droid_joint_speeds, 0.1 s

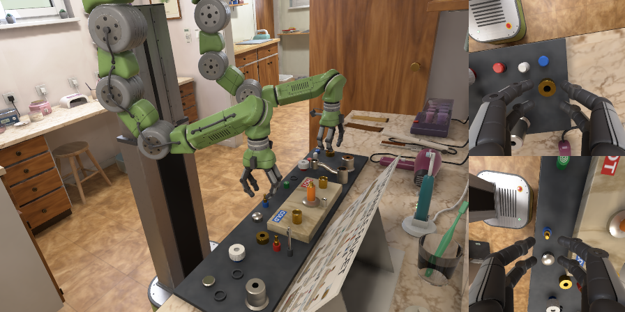R joints -24 -15 30 95 124 142 140, 390 -59 80, 1 -1 -100, 99 15 0, 34, tips 18 -25 147, 18 25 147, -18 25 146, -18 -25 146. L joints 26 -7 41 67 136 125 9, 451 380 58, 0 0 -100, 18 98 0, 41, tips 19 29 146, 18 -28 147, -18 -28 146, -18 29 146. Torso joints 789. Base. Camera 816 -739 593, -54 72 -43, 82 56 -10

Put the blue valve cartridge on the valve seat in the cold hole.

[0.00, 0.09, -0.26, 0.02, 0.23, -0.30, 0.23, 0.80, 0.000, 0.000, 0.000, 0.000, 0.000, 0.000, 0.000, 0.000, 0.000, 0.000, 0.000, 0.000, 0.00, 0.01, -0.04, 0.00, 0.03, -0.04, 0.03, 0.67, 0.000, 0.000, 0.000, 0.000, 0.000, 0.000, 0.000, 0.000, 0.000, 0.000, 0.000, 0.000, 0.013, 0.000, 0.000, 0.00]
